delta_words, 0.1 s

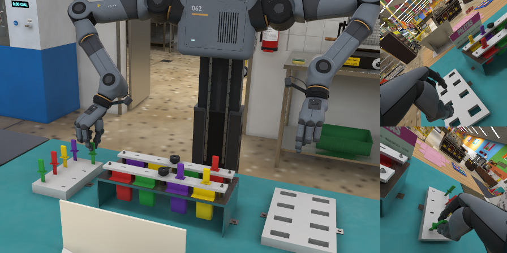R -304 525 1187, 1 100 -1, -69 0 -72, 0, tips 16 34 123, 24 53 124, 6 44 73, -13 40 65. L 338 425 1024, 0 100 -1, 32 1 95, 26, tips 17 -17 123, 26 -76 125, 6 -43 74, -13 -40 67. Base. Camera 622, 1 35 94, 100 -4 0

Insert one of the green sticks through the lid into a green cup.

R up 8t501509496i499491496m500500497r500500497 L right 0 open 1t500500500i499500500m500500499r500500500 B500500500
